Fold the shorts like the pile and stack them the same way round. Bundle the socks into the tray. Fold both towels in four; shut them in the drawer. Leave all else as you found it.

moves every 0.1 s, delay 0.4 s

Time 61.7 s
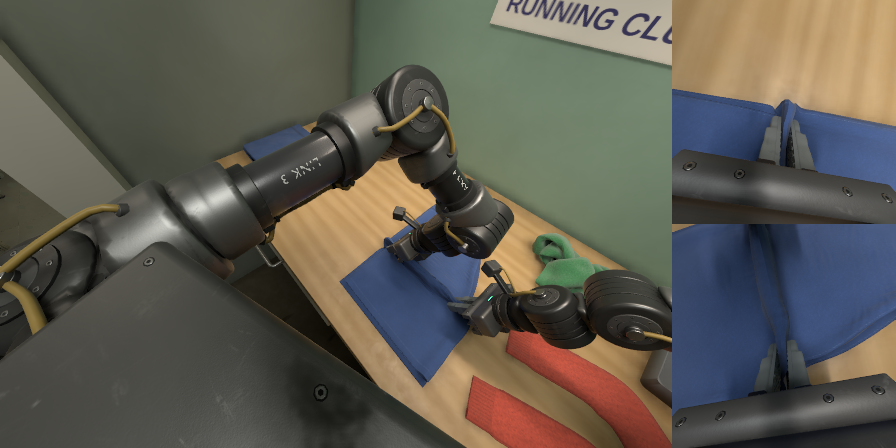C552 R569648305469586540579500562010e640563247 L538648345469586540579500562009e519545330 E532552

R501505500
L500505501
hold
hold
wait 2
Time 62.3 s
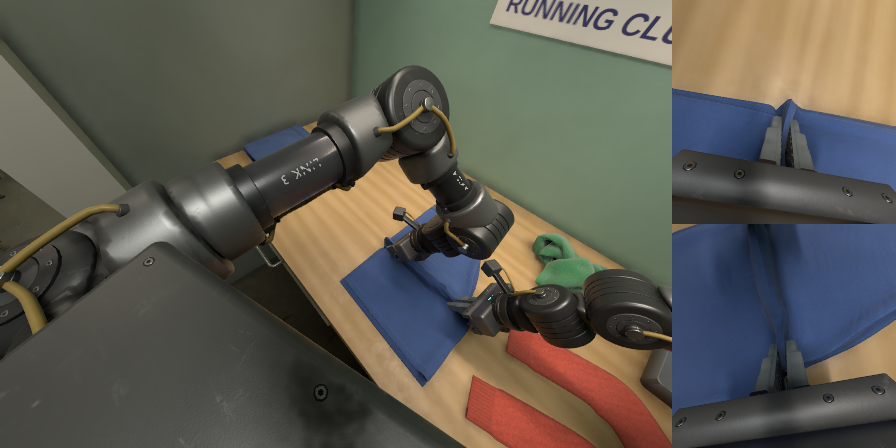C552 R569648305469586540579500562008e640563247 L538648345469586540579500562008e520545330 E532552

R501503500e499499502 L501502501e500499502
R501497500e499493502 L501496501e500493502
R501488500e498485502 L500488501e500484501
R500479500e500478501 L500478501e499477501
R499476499e500477501 L499475500e499476501
R499479499e500480500 L499478500e499478501
R500481500e500480500 L499482500e500480500
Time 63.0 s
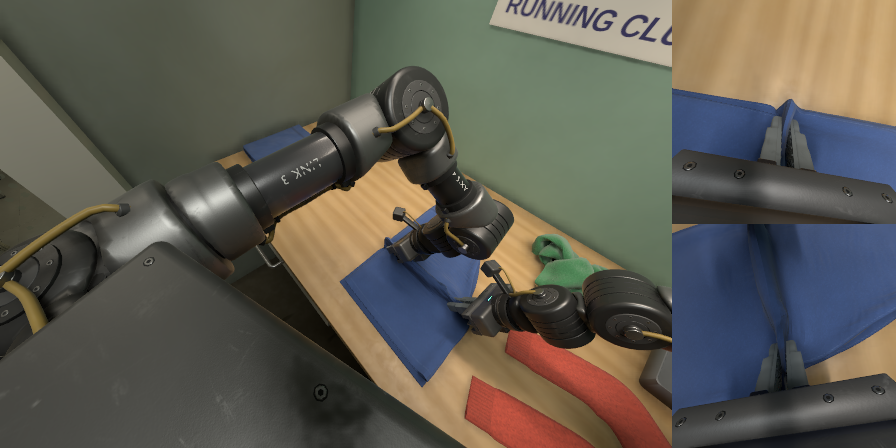C552 R569649304469586540579500562007e639562247 L538649344469587540579500561008e519544330 E532552

R501481501e500480501 L500482501e501480501
R501481500e500480501 L500482500e501480501
R500483499e499482500 L500483499e500481500
R500489499e499486501 L500488499e502486500
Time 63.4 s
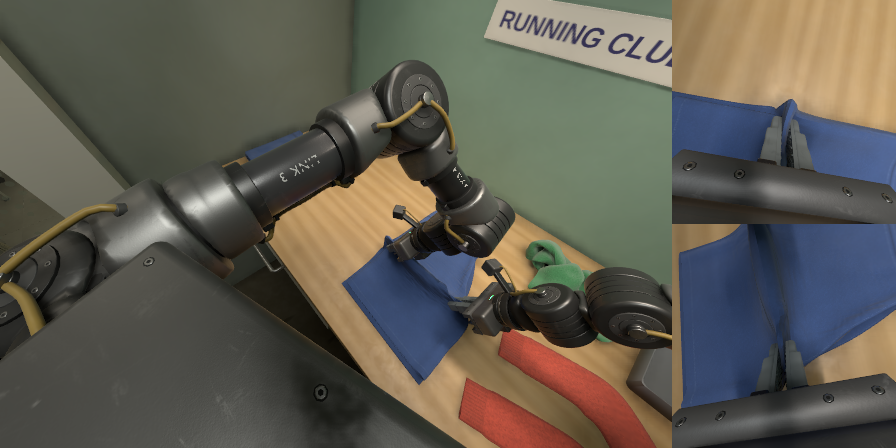C552 R569648304469586540579500562007e640561247 L538647345469586540579500561008e519543330 E532552

Re499494500
hold
hold
R500500500
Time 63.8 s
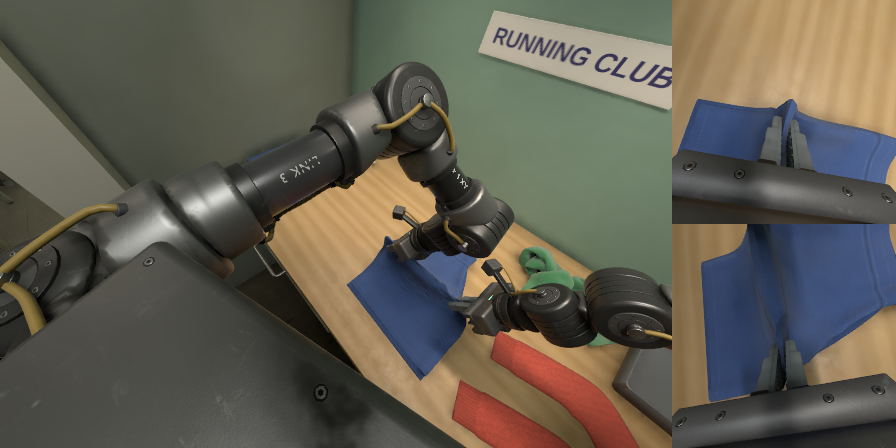C552 R569648304469586540579500562007e639562247 L538648345469587540579500562008e519544330 E532552

L499500500
hold
R499496500500500499500 L499496500
R500490500 L500490500
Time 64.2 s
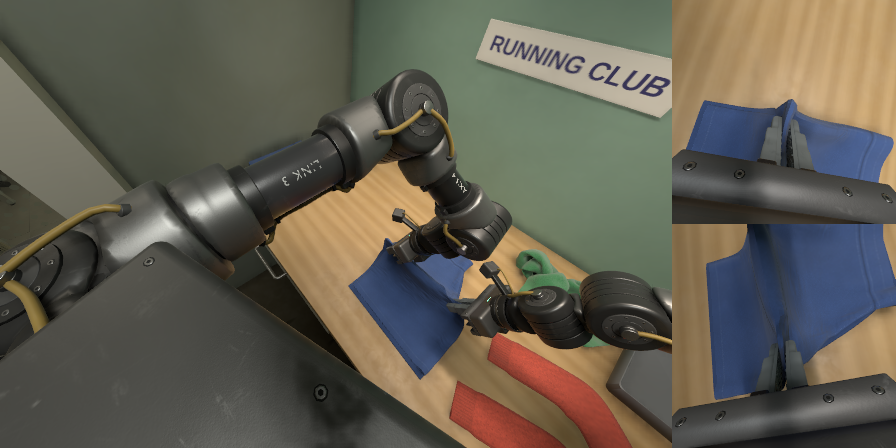C552 R569650304469586540579500562007e639563247 L538649345469586540579500561008e519546329 E532552

R499482500 L500482500500500499500
R499475500500500499500 L499476500
R499470500 L499472500501500499500
R499470500501500498500 L499471500
